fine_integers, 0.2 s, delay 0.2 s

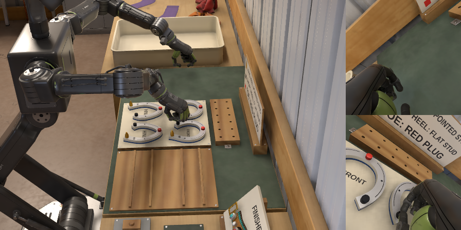R 497 -43 25, 0 0 -100, 99 -14 1, 0, tips 18 40 107, 19 52 108, 7 44 74, -10 40 66, -21 39 59. L 537 380 43, 0 -2 -100, -100 1 0, 13, tips 17 -27 106, 17 -67 108, 6 -43 74, -10 -40 66, -21 -39 59. Base. Camera 483 -1626 1076, 0 84 -54, 100 -2 -4
49737,-4267,2544,23678,20544,5,0,1757,4009,10697,1938,5224,10843,658,4357,7383,-1006,4011,6580,-2127,3867,5929,53729,38014,4323,22015,-22221,172,1336,1701,-2688,10611,1719,-6708,10793,606,-4341,7380,-965,-4025,6621,-2104,-3935,5938,0,0,0

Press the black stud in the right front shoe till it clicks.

49804,-4351,687,23680,20544,0,38,2028,5664,9545,2328,3606,9682,658,4358,7085,-1006,4011,6280,-2090,3955,5630,53693,38015,4343,22012,-22219,173,1303,1699,-2709,10609,1678,-6735,10787,583,-4319,7375,-976,-4033,6542,-2081,-3936,5908,-5,-10,3
